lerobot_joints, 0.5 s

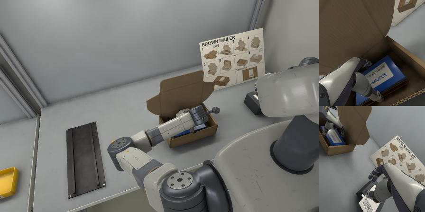R joints 36 95 -43 125 84 -45 9, 442 -358 172, 0 0 -100, 90 43 0, 31, tips 15 24 125, 24 70 125, 6 70 125, -10 41 66, -22 39 60. L joints 57 23 -82 110 23 -91 82, 494 7 41, -1 0 -100, -100 0 1, 93, tips 16 6 125, 24 -101 126, 6 -101 126, -10 -42 57, -22 -41 52. Torso joints 671. Base. Camera -62 303 868, 65 -18 -74, -33 -94 -5
{"right_j1.pos": 36.1, "right_j2.pos": 94.6, "right_j3.pos": -43.2, "right_j4.pos": 124.6, "right_j5.pos": 83.8, "right_j6.pos": -45.4, "right_j7.pos": 8.6, "right_grip.pos": 32, "right_thumb_x.pos": 15.0, "right_thumb_y.pos": 23.6, "right_thumb_z.pos": 124.6, "right_index_x.pos": 23.8, "right_index_y.pos": 69.7, "right_index_z.pos": 125.1, "right_middle_x.pos": 5.9, "right_middle_y.pos": 69.6, "right_middle_z.pos": 125.2, "right_ring_x.pos": -9.6, "right_ring_y.pos": 40.5, "right_ring_z.pos": 66.4, "right_little_x.pos": -21.6, "right_little_y.pos": 38.6, "right_little_z.pos": 59.7, "left_j1.pos": 56.8, "left_j2.pos": 22.6, "left_j3.pos": -81.9, "left_j4.pos": 110.3, "left_j5.pos": 23.0, "left_j6.pos": -90.7, "left_j7.pos": 81.9, "left_grip.pos": 97, "left_thumb_x.pos": 15.7, "left_thumb_y.pos": 6.4, "left_thumb_z.pos": 124.8, "left_index_x.pos": 24.1, "left_index_y.pos": -101.3, "left_index_z.pos": 125.5, "left_middle_x.pos": 6.0, "left_middle_y.pos": -101.3, "left_middle_z.pos": 125.7, "left_ring_x.pos": -9.9, "left_ring_y.pos": -42.2, "left_ring_z.pos": 57.0, "left_little_x.pos": -22.1, "left_little_y.pos": -41.4, "left_little_z.pos": 52.0, "t1.pos": 670.9, "forward.pos": 0.0, "left.pos": 0.0, "turn_left.pos": 0.0}

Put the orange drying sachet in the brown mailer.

{"right_j1.pos": 36.1, "right_j2.pos": 94.7, "right_j3.pos": -43.2, "right_j4.pos": 124.6, "right_j5.pos": 83.8, "right_j6.pos": -45.4, "right_j7.pos": 8.5, "right_grip.pos": 33, "right_thumb_x.pos": 15.3, "right_thumb_y.pos": 24.2, "right_thumb_z.pos": 124.6, "right_index_x.pos": 23.8, "right_index_y.pos": 69.7, "right_index_z.pos": 125.5, "right_middle_x.pos": 5.9, "right_middle_y.pos": 69.1, "right_middle_z.pos": 125.4, "right_ring_x.pos": -9.6, "right_ring_y.pos": 40.6, "right_ring_z.pos": 66.6, "right_little_x.pos": -21.4, "right_little_y.pos": 38.6, "right_little_z.pos": 59.8, "left_j1.pos": 59.2, "left_j2.pos": 22.7, "left_j3.pos": -81.1, "left_j4.pos": 112.0, "left_j5.pos": 25.7, "left_j6.pos": -92.9, "left_j7.pos": 82.0, "left_grip.pos": 99, "left_thumb_x.pos": 14.6, "left_thumb_y.pos": 8.5, "left_thumb_z.pos": 124.5, "left_index_x.pos": 24.1, "left_index_y.pos": -101.3, "left_index_z.pos": 125.6, "left_middle_x.pos": 5.9, "left_middle_y.pos": -101.5, "left_middle_z.pos": 125.6, "left_ring_x.pos": -9.9, "left_ring_y.pos": -40.0, "left_ring_z.pos": 64.3, "left_little_x.pos": -21.7, "left_little_y.pos": -39.6, "left_little_z.pos": 58.2, "t1.pos": 670.9, "forward.pos": 0.0, "left.pos": 0.0, "turn_left.pos": 0.0}
